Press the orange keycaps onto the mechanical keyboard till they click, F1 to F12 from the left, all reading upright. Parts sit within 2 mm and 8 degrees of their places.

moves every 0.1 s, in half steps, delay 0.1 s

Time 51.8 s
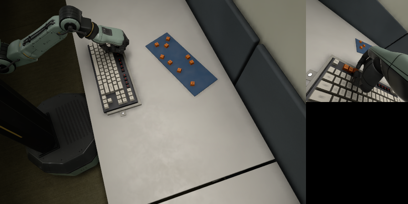C564 R444694414500600500598500518002t522541629i524570631m508553578r487551569e336667389

R500502500t500498500i500502500m500500501r500499501
Rt500497500i499504500m500499504r500499504
Rm500499505r500499505
hold
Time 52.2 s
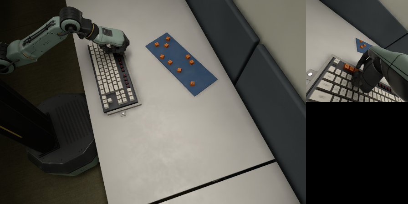C564 R444695414500600500598500518004t522539628i524572631m508553579r487549571e336667389

Rt500498501m500500502
R500500500500498500500t500498501
R500492500500496500500
R500486500500494500500
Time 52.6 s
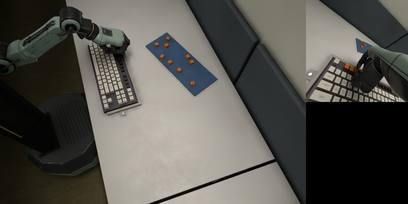C564 R444694414500600500598500519006t522538628i524574631m508552583r487549575e336667389

R508490504t501500500m500500502r500500501
R516498505t500501500m500500504r500500503
R512508506t500502500m500500505r500500504
R504516502m500500503
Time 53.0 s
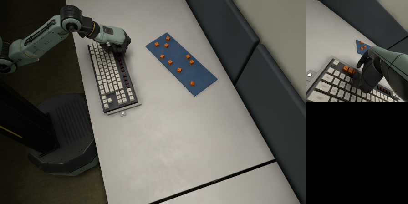C564 R446693414500600500598500521007t523537629i524574631m508552585r487549576e339667389

R500524500m500500502r500500502
R500528500
R500526500
R502524500
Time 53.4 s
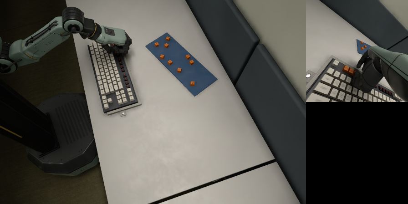C564 R446695415500600500598500521005t522539626i524574631m508552589r487549579e338667389

hold
Rt501499504
R502520500t501499505
R502504500t501498505
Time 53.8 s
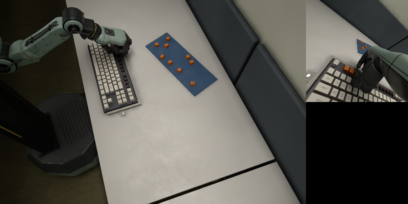C564 R446695415500600500598500521005t522539625i524574631m508552589r487549579e338667389

R504486500t501498506
R506476500t500497505
R508470498t500499502
R526472495498496498500t500501498
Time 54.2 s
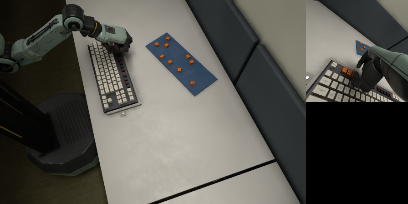C564 R447691415500600500598500521007t523537631i524574631m508552589r487549579e340667389

R552478492498492498500
R582486487498490500500
R605490482496488500500
R619492480496486498500
